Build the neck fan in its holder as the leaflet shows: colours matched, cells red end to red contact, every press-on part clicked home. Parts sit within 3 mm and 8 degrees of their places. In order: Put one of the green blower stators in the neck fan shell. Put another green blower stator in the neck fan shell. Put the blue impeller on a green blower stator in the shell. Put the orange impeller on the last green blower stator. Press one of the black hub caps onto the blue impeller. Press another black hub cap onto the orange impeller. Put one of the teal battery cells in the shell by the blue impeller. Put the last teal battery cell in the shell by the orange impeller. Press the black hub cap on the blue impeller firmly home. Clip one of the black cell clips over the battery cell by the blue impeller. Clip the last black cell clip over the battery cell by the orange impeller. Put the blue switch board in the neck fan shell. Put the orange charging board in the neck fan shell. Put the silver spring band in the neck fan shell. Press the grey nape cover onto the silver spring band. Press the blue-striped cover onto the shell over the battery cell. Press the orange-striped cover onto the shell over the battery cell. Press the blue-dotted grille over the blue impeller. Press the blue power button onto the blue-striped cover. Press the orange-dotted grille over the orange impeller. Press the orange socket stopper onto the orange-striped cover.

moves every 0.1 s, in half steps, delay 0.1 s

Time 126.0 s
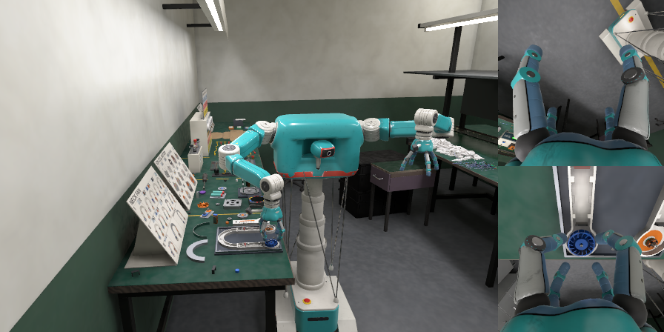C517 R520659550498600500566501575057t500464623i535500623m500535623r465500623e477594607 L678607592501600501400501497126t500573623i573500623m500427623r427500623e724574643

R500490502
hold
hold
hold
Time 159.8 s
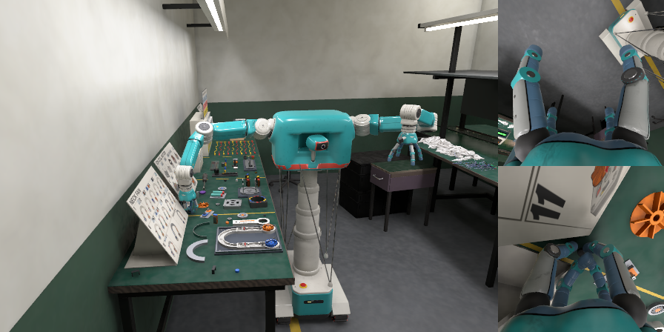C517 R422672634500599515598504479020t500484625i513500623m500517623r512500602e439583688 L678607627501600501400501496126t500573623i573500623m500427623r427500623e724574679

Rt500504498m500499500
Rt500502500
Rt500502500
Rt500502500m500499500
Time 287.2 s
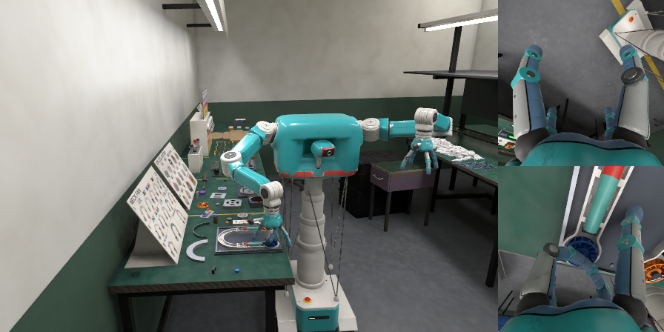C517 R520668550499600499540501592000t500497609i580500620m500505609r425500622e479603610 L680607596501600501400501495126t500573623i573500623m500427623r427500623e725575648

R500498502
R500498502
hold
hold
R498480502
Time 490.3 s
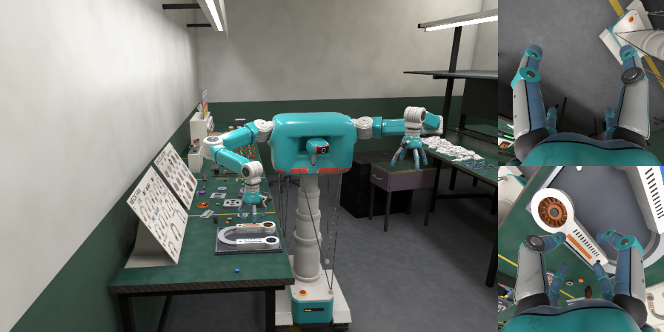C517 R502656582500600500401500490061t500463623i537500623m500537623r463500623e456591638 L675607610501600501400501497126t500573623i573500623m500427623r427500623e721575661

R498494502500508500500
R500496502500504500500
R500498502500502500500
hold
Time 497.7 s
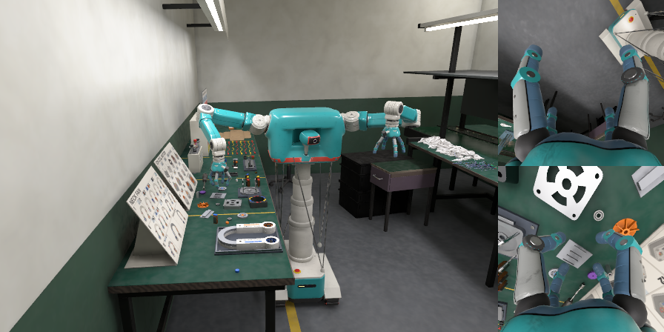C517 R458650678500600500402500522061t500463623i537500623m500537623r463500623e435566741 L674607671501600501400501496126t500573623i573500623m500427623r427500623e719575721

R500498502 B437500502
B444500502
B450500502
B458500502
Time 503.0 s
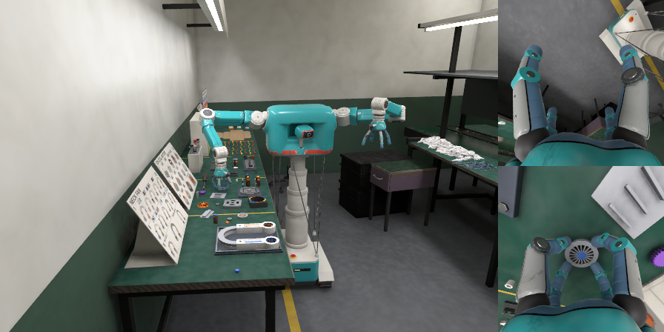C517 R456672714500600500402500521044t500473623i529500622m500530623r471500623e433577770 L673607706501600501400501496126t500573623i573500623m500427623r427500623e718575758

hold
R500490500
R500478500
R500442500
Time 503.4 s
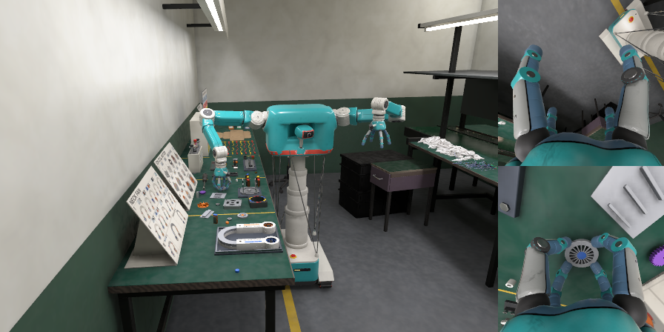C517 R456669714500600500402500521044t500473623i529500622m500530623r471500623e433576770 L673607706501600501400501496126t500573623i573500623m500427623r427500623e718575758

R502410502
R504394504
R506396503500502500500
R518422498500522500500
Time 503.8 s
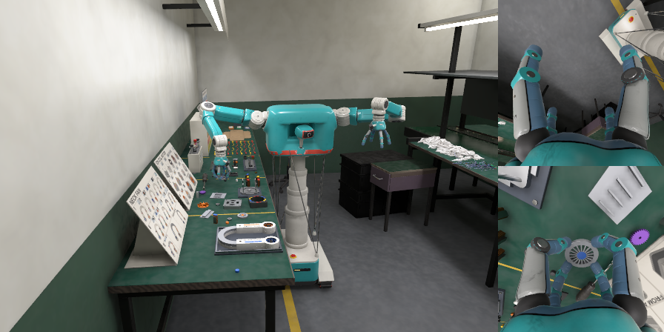C517 R457650714500600499402500522044t500473623i529500622m500530623r471500623e434564776 L673607706501600501400501496126t500573623i573500623m500427623r427500623e718575758

R533456493502544500500
R541480492502558500500
R545492490500564500500
R549496491500566500500
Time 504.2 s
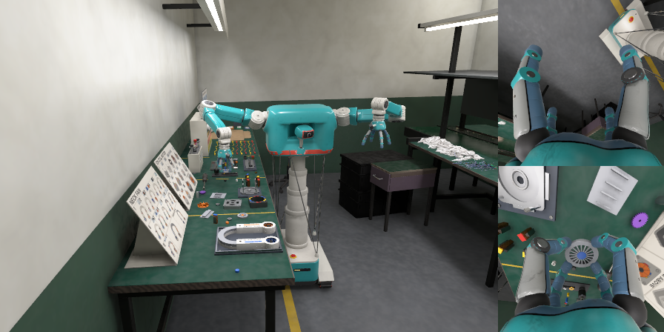C517 R466644712500600500422500563044t500473623i529500622m500530623r471500623e434566774 L673607706501600501400501496126t500573623i573500623m500427623r427500623e718575758

R551498489500568500500
R549498489500568500500
R549498489500568500500e505520464
R549498489500568500500
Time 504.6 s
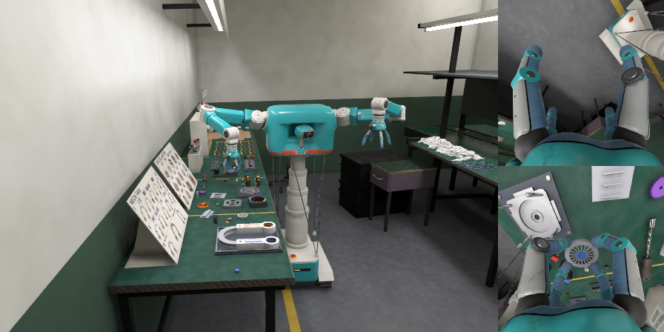C517 R476644709500600500456500590044t500473623i529500622m500530623r471500623e434571766 L673607706501600501400501496126t500573623i573500623m500427623r427500623e718575758

R549498489500568500500
R549498491500568500500
R549498491500568500500
R549498489500566502500
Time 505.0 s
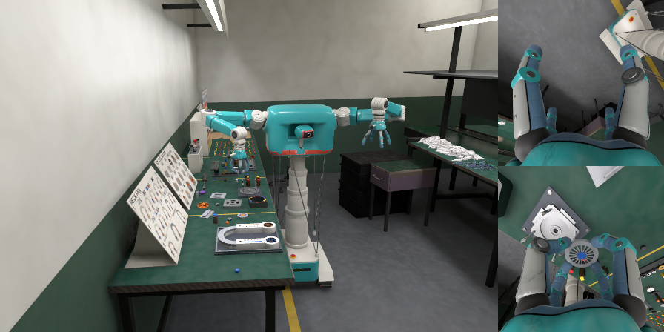C517 R487644707500600500505500600044t500473623i529500622m500530623r471500623e436576758 L673607706501600501400501496126t500573623i573500623m500427623r427500623e718575758

R549498489500568502500
R551498491500568500500
R551498491498568500500
R549496491498566500500
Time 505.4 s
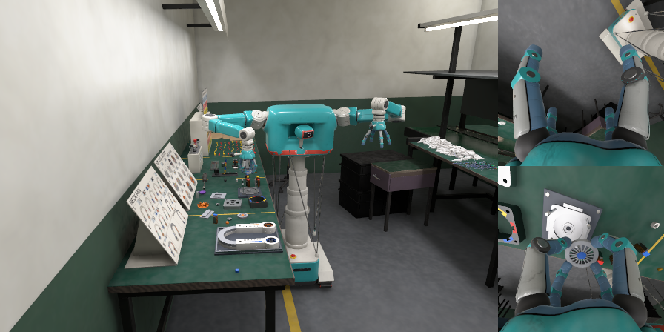C517 R498644704500600500552500585044t500473623i529500622m500530623r471500623e440582749 L673607706501600501400501496126t500573623i573500623m500427623r427500623e718575758

R549498491500566500500
R549498489500568500500
R547498490500566500500e528512460
R539496494500554500500
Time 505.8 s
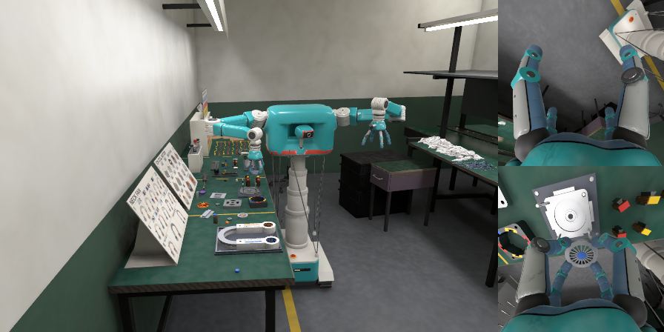C517 R508644702500600500587500550044t500473623i529500622m500530623r471500623e446586740 L673607706501600501400501496126t500573623i573500623m500427623r427500623e718575758

R528496497500538500500i485501495m499483494r517501494
R518498500500524500500
R510498501500512500500
Ri485501495m499483494r517501494
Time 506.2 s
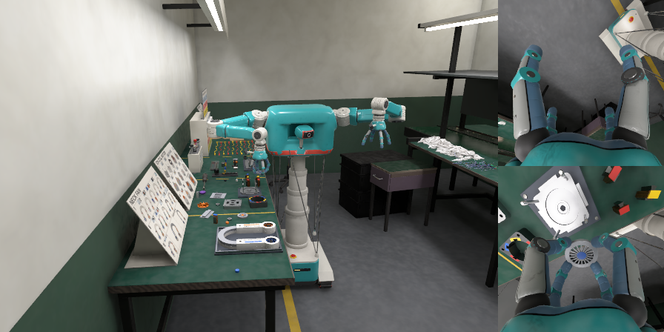C517 R513644701500600500595500532044t500473623i529500622m500530623r471500623e449587736 L673607706501600501400501496126t500573623i573500623m500427623r427500623e718575758

R500498500i485501495m499483494r517501494
Ri485501495m499483494r517501493
R500498502i485501495m499483494r517501493
Ri485501495m499483494r517501494
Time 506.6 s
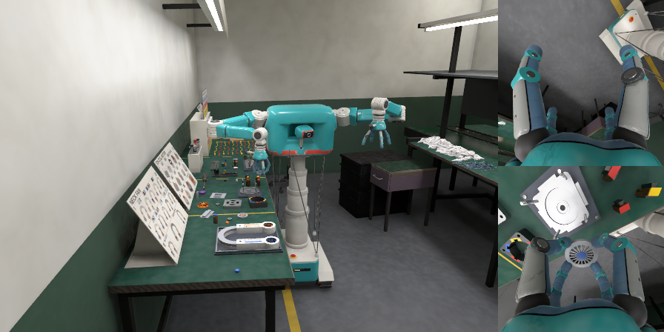C517 R513644701500600500595500531044t500473623i529500622m500530623r471500623e449587736 L673607706501600501400501496126t500573623i573500623m500427623r427500623e718575758

Ri485501495m499483494r516501494
R500498502500502500500i485501495m499483494r516501494 B501500500
Ri485501495m499483494r516501494 B506500500
Ri485502495m499483494r516501494 B514500500
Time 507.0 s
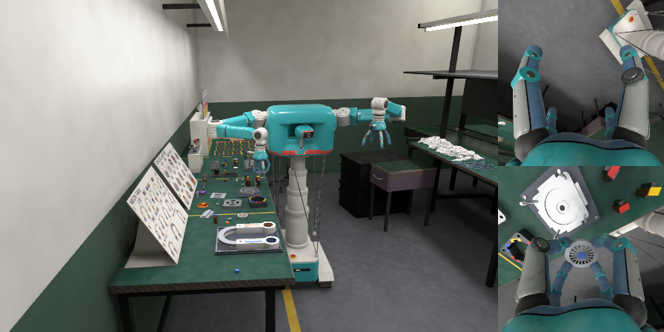C517 R513644700500600500595500531044t500473623i529500622m500530623r471500623e449587735 L673607706501600501400501496126t500573623i573500623m500427623r427500623e718575756

Ri485502495m499483494r516502494 B521500500
Ri485502495m499483494r516502494 B528500500
Ri485502495m499483494r516502494 B535500500
Ri485502495m499483494r516502494 B542500500
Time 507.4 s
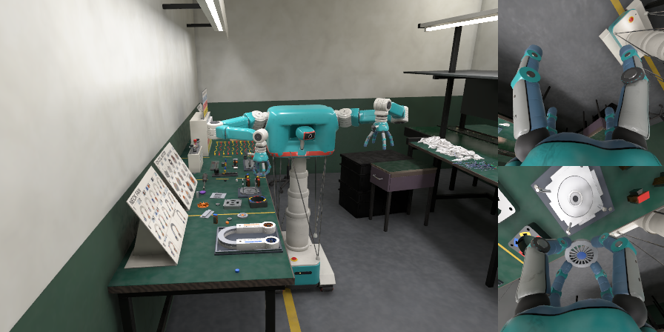C517 R514644688500600500595500531044t500473623i529500622m500530623r471500623e450587723 L673607694501600501400501496126t500573623i573500623m500427623r427500623e719575745

Ri485502495m499483494r516502494 B547500500
R500498498i485502495m499483494r516502494 B553500500
Ri485502495m499483494r516502494 B558500500
Ri485502495m499483494r516502494 B563500500
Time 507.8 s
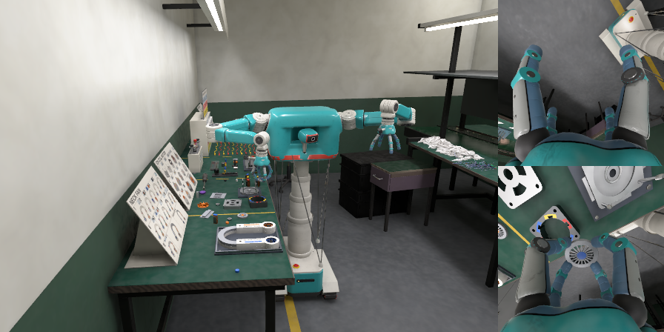C517 R515644662500600500595500531044t500473623i529500622m500530623r471500623e451587701 L675607668501600501400501496126t500573623i573500623m500427623r427500623e720575722

Ri485502495m499483494r516502494 B566500500
Ri485502495m499483494r516502494 B569500500
Ri485502495m499483494r516502494 B571500499
Ri485502495m499483494r516502494 B573500499
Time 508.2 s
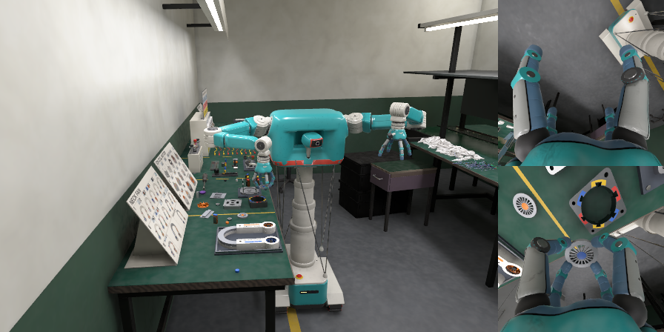C517 R516644636500600500595500531044t500473623i529500622m500530623r471500623e452587671 L676607642501600501400501496126t500573623i573500623m500427623r427500623e721575693

Ri485502495m499483494r516502494 B574500499
Ri485502495m499483494r516502494 B573500499
Ri485502495m498483494r516502494 B571500499
Ri485502495m498483494r516502494 B570500499
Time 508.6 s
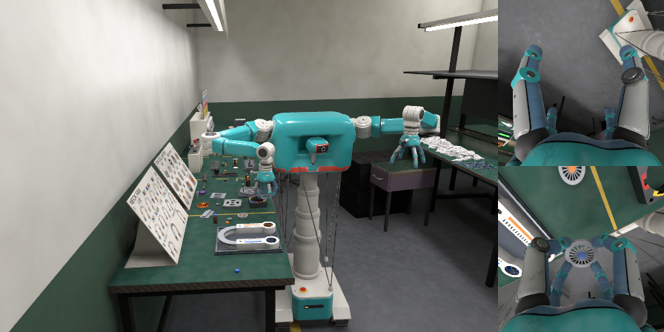C517 R517644605500600500595500531044t500473623i529500622m500530623r471500623e453587640 L677607610501600501400501496126t500573623i573500623m500427623r427500623e723575661

Ri485502495m498483494r516502494 B567500499
Ri485502495m498483494r516502494 B563500499
Ri485502495m498483494r516502494 B560500499
Ri485502495m498483494r516502494 B555500499
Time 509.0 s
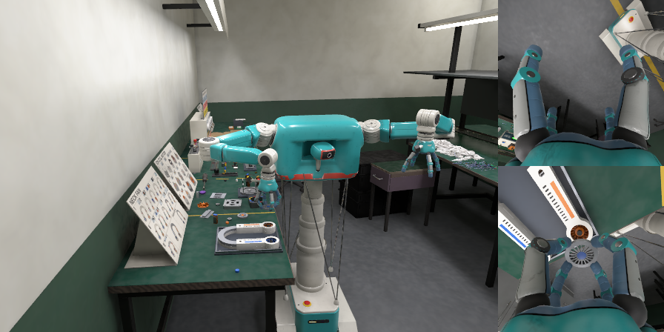C517 R519644577500600500595500531044t500473623i529500622m500530623r471500623e455587612 L678607582501600501400501496126t500573623i573500623m500427623r427500623e724575634

Ri485502495m498483494r516502494 B550499499
Ri485502495m498483494r516502494 B544499499
Ri485502495m498483494r517502494 B537499500
Ri485502495m498483494r517502494 B530499501
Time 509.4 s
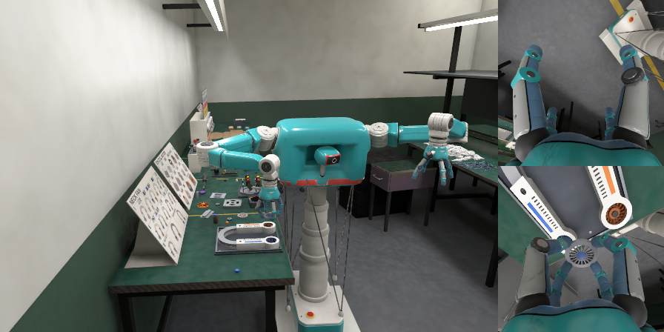C517 R519644558500600500595500530044t500473623i529500622m500530623r471500623e455587594 L679607563501600501400501496126t500573623i573500623m500427623r427500623e724575614

Ri485502495m498483494r517502494 B523499502
Ri485502495m498483494r516502494 B517499502
Rt500510496i485502495m498483494r517502494 B509499502
Ri485502495m498483494r517502494
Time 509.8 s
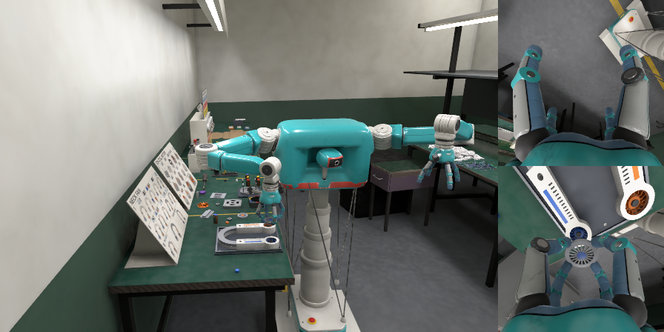C517 R519644550500600501595500530044t500473623i529500622m500530623r471500623e455587586 L679607555501600501400501496126t500573623i573500623m500427623r427500623e725575606

Ri485502495m498483494r517502494
Ri485502495m498483494r517502494
Ri485502495m498483494r517502494
Ri485502495m498483494r517502494
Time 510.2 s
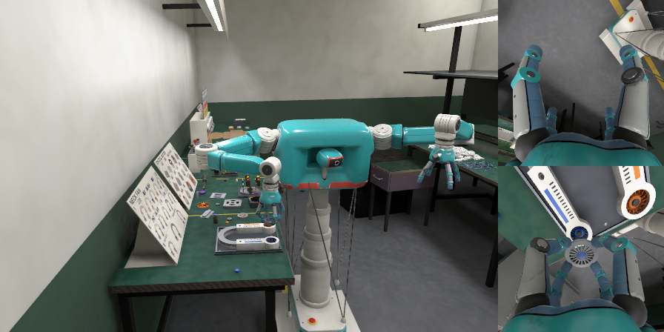C517 R519644550500600500595500530044t500473623i529500622m500530623r471500623e456587586 L679607555501600501400501496126t500573623i573500623m500427623r427500623e725575606

Ri485502495m498483494r517502494
Ri485502495m498483494r517502494
Ri485502495m498483494r517502494
Ri485502495m498483494r517502494
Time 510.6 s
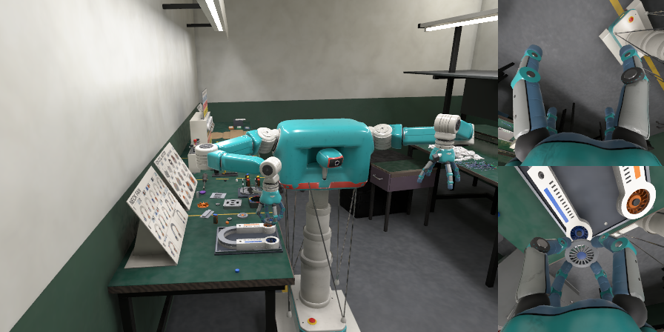C517 R519644551500600500595500530044t500473623i529500622m500530623r471500623e456587586 L679607556501600501400501496126t500573623i573500623m500427623r427500623e725575607

Ri485502495m498483494r517502494
R500502502i485502495m498483494r517502494 B500500500
R500512500i485502495m498483494r517502494
R500526496498500500500i485502495m498483494r517502494
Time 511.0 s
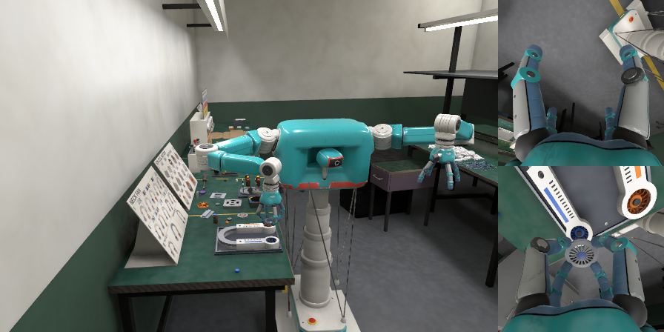C517 R520646550500600500595500531044t500473623i529500622m500530623r471500623e456588586 L679607556501600501400501496126t500573623i573500623m500427623r427500623e725575607

R501536494i485502495m498483494r517502494
R500542496498500498500i485502495m498483494r517502494
R500546498i485503495m498483494r517502494
R500542500i485503495m498483494r517502494
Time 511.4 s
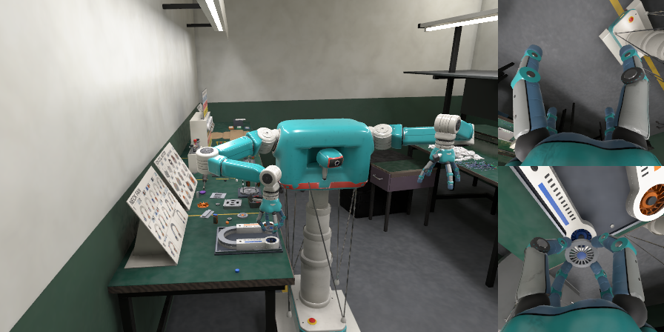C517 R520656549501600499595500531044t500473623i529500622m500530623r471500623e456593586 L679607556501600501400501496126t500573623i573500623m500427623r427500623e725575607

R500530500i485503495m498483494r517503494
R500518500i485503495m498483494r517503494
R500510500i485503495m498483494r517503494
R500506502i485503495m498483494r517503494
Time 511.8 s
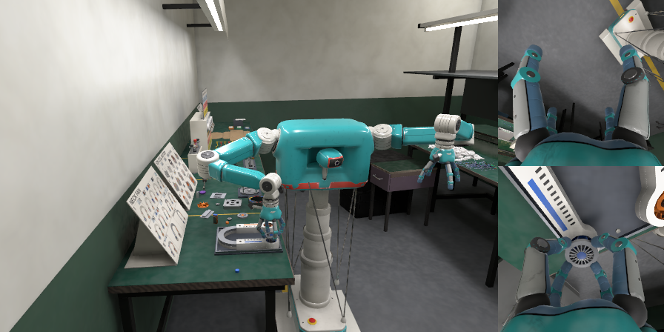C517 R520660549501600499595500531044t500473623i529500622m500530623r471500623e457596586 L679607556501600501400501496126t500573623i573500623m500427623r427500623e725575607

R500502502i485503495m498483494r517503494
Ri485503495m498483494r517503494
Rt500510497i485503495m498483494r517503494
Ri485503495m498483494r517503494
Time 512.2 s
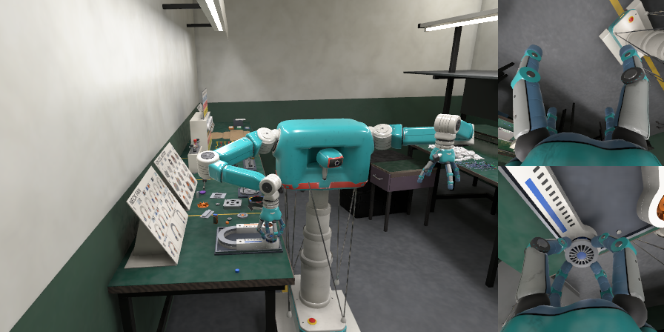C517 R520661549501600499595500531044t500473623i529500622m500530623r471500623e457596586 L679607556501600501400501496126t500573623i573500623m500427623r427500623e725575607

Ri485503495m498483494r517503494
Ri485503495m498483494r517503494
Ri485503495m498483494r517503494
Ri485503495m498483494r517503494
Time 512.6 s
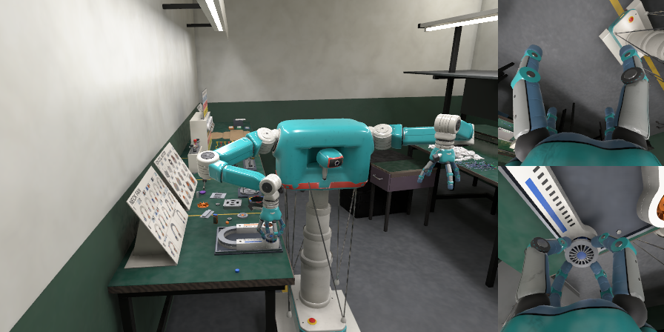C517 R520661549501600499595500531044t500472623i529500623m500530623r471500623e457596586 L679607556501600501400501496126t500573623i573500623m500427623r427500623e725575607

R500498502i485503495m498483494r517503494
R500500504498500502500i485503495m498483494r517503494
R500504504i485503495m498483494r517503494
R500508502i485503495m498483494r517503494
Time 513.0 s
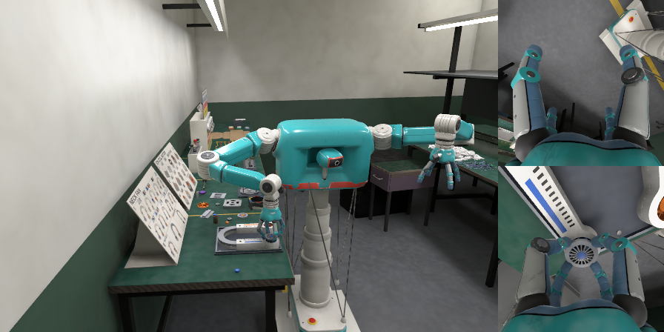C517 R520661549500600498595501531044t500472623i529500623m500530623r471500623e457597586 L679607556501600501400501496126t500573623i573500623m500427623r427500623e725575607

R500508500i485503495m498483494r517503494
R500504500i485503495m498483494r517503494
R500502502i485503495m498483494r517503494
Ri485503495m498483494r517503494
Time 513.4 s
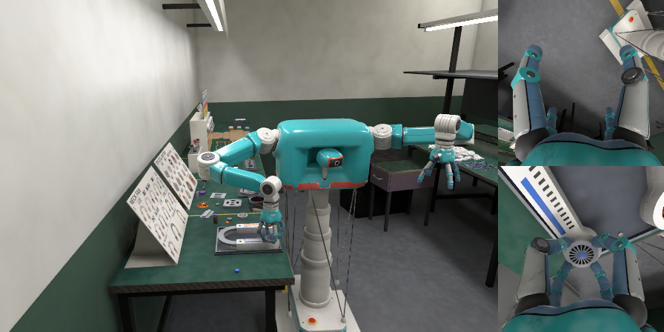C517 R520663549500600498595501531044t500472623i529500623m500530623r471500623e457598586 L679607556501600501400501496126t500573623i573500623m500427623r427500623e725575607

Ri485503495m498483494r517503494
Ri485503495m498483494r517503494
Ri485503495m498483494r517503494
Ri485503495m498483494r517503494
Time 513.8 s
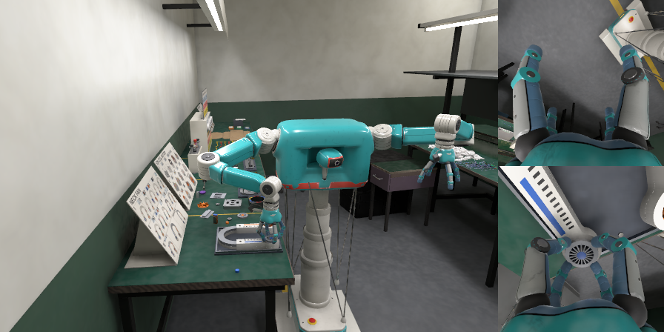C517 R520663549500600498595501531044t500472623i529500622m500530622r471500623e457598586 L679607556501600501400501496126t500573623i573500623m500427623r427500623e725575607

Ri485503495m498483494r517503494
Ri485503495m498483494r517503494
Ri485503495m498483494r517503494
R500500502i485503495m498483494r517503494
Ri485503495m498483494r517503494
Ri485503495m498483494r517503494
Ri486503495m498483494r517503493
Ri486503495m498483494r517503493
Rt500508497i489502496m499487496r513502495
Rt500503499i496501499m499495499r505501499
Rt500499500i501500500m500501500r499500500
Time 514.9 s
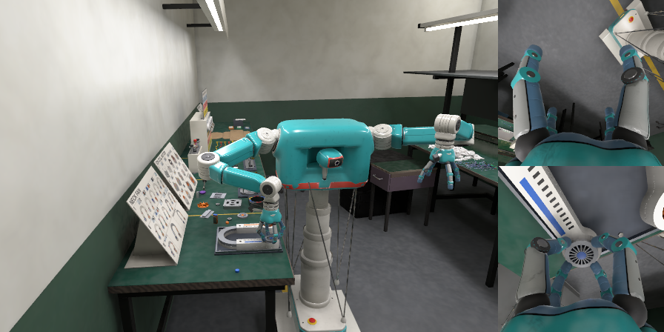C517 R520663549500600498595501531045t500472623i529500622m500530622r470500623e457598586 L679607556501600501400501496126t500573623i573500623m500427623r427500623e725575607

Rt500498500i502500500m500502500r498500500
R498500502t500497500i503500500m500503500r497500500
Rt500497500i503500500m500503500
Ri503500500m500503500
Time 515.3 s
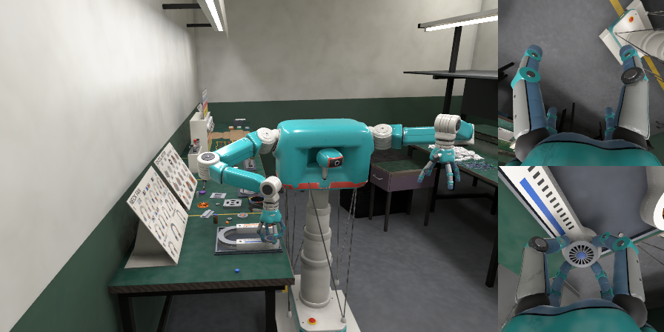C517 R519663549500600498595501531050t500469623i531500622m500533622r467500623e457598586 L679607556501600501400501496126t500573623i573500623m500427623r427500623e725575607

Rt500498500i503500501
Ri503500501m500503501
R500496502i501500501
R500490502
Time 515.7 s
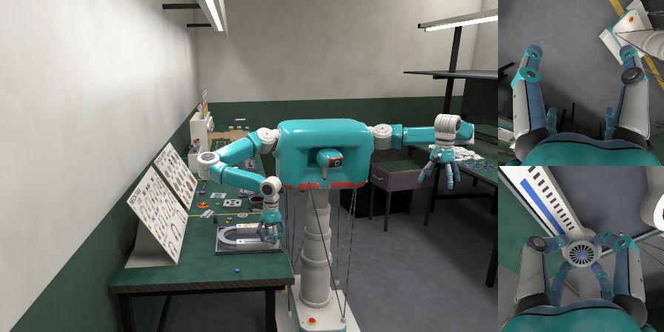C517 R519663550500600498595501531053t500467623i534500623m500534623r467500623e457598586 L679607556501600501400501496126t500573623i573500623m500427623r427500623e725575607

R500476502t500499500m500501500
R500464500t500499500m500499500
R502464500502500500500r499500500
R500470502i501500500
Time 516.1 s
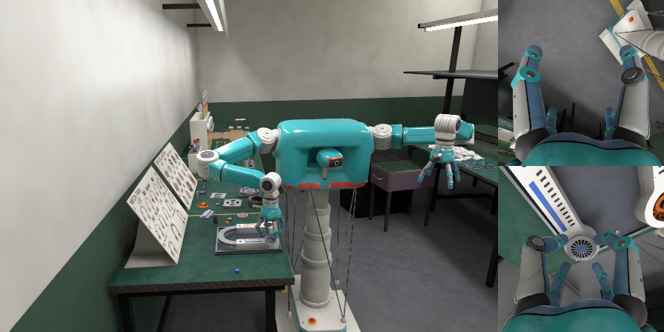C517 R520657549500600499595501531055t500466623i533500623m500535623r467500623e456595586 L679607556501600501400501496126t500573623i573500623m500427623r427500623e725575607

R500478502
R500484500
R500490502
R500494502
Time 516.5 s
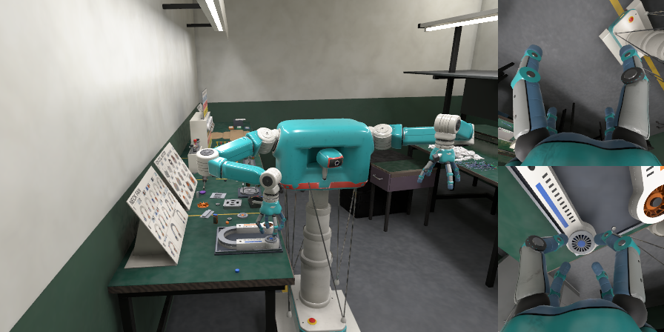C517 R519654550500600499595501531055t500466623i534500623m500534623r466500623e456593586 L679607556501600501400501496126t500573623i573500623m500427623r427500623e725575607

hold
hold
hold
R500502502t500508500i491500500m500492500r508500500
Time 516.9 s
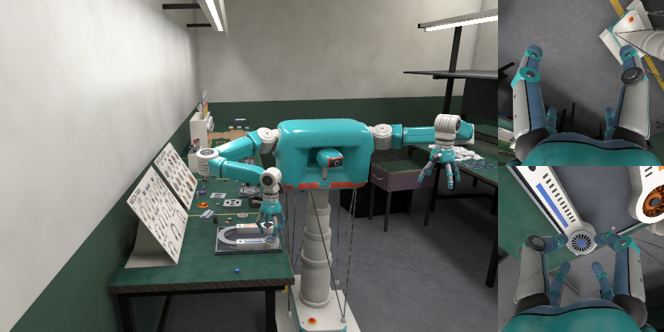C517 R519654549500600499595501531054t500467623i534500623m500534623r466500623e456593586 L679607556501600501400501496126t500573623i573500623m500427623r427500623e725575607

R502506500t500511500i488500500m500488500r511500500
R502506500t500511500i489500500m500488500r511500500
R502506502t500504499i493500498m500493498r507500498
R500506502t500502500i497500500m500497500r502500500
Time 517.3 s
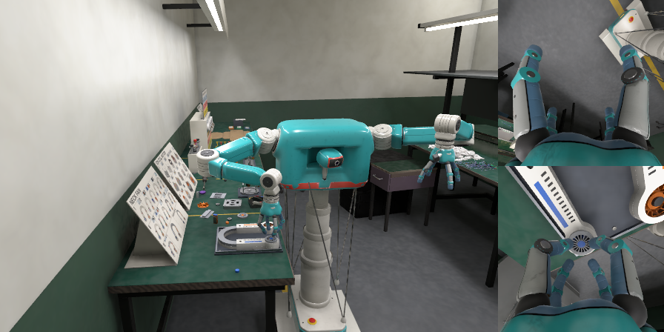C517 R520656549500600499595501531032t500477623i523500623m500523623r477500623e457594586 L679607556501600501400501496126t500573623i573500623m500427623r427500623e725575607

R500506500t500504499i494500498m500494498r506500498
R502506500t500510496i486500494m500486495r514500495
R502506500t500501500i497500500m500498500r502500500
R502506500t500497502i504500502m500504502r496500502
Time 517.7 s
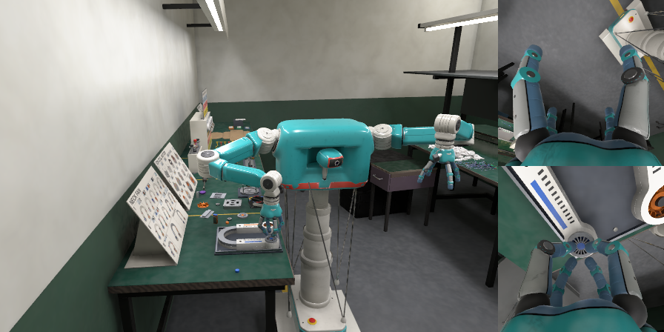C517 R520658549500600499595501531017t500484620i514500620m500514620r486500620e457595586 L679607556501600501400501496126t500573623i573500623m500427623r427500623e725575607

R500506502
R500508502r496500502
R500508502t500499500
R500506502
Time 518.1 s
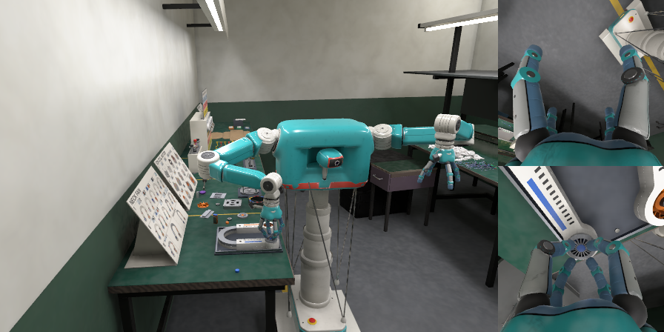C517 R520660549500600499595500531029t500479623i521500623m500521623r478500623e457596586 L679607556501600501400501496126t500573623i573500623m500427623r427500623e725575607

R500506502
R500506502
R500504502
hold
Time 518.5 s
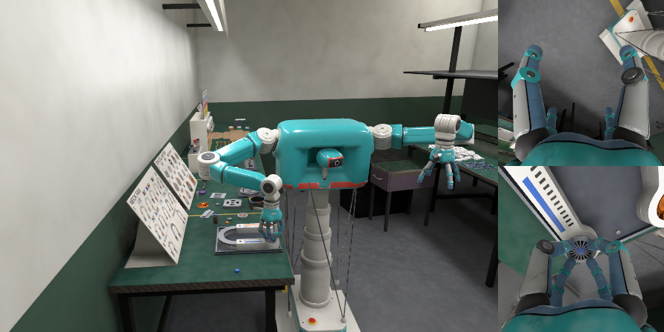C517 R520661549500600499595501531029t500478623i521500623m500521623r479500623e457597586 L679607556501600501400501496126t500573623i573500623m500427623r427500623e725575607

hold
R500506502502500500500
R500514502
R498518502
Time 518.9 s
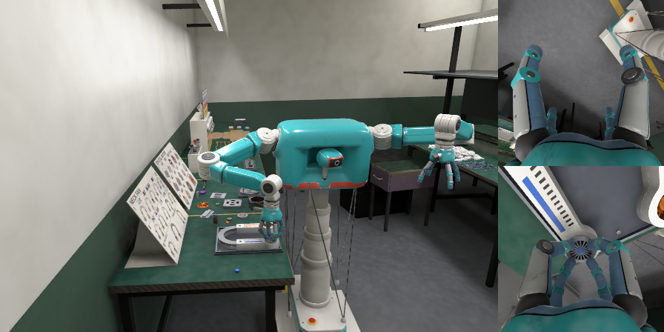C517 R520661549500600499595501531029t500479623i521500623m500521623r479500623e457597586 L679607556501600501400501496126t500573623i573500623m500427623r427500623e725575607

R498524502i501500501m500501501
R498526502
R498526502
hold
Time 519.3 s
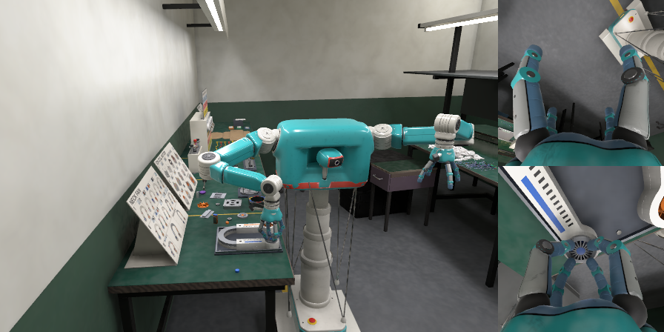C517 R520662549500600499595501531029t500479623i521500622m500521622r479500623e457598586 L679607556501600501400501496126t500573623i573500623m500427623r427500623e725575607

hold
Rt500504499i495500498m500495498r506500498
Rt500507497i490500496m500490496r511500496
R498518502t500509497i487500495m500487495r513500495
